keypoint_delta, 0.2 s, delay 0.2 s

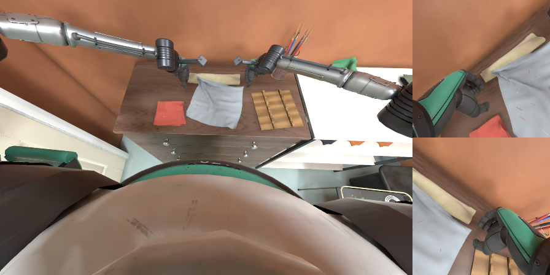R 195 500 496, 0 100 1, 7 -1 100, 31, tips 15 24 124, 21 69 125, 4 69 125, -12 70 121, -28 72 109. L -94 465 458, 0 100 -2, -7 -2 -100, 30, tips 15 -24 124, 21 -69 125, 4 -69 126, -13 -70 122, -28 -72 109. Base. Head 6 66. Camera 721, 0 92 38, 100 0 0

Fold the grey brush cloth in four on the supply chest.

R504477473501499504500499495t500500499i500500500m500501500r500500500l500500500 L500500500t500500500i500499501m500500500r500500500l500500500 B500500500
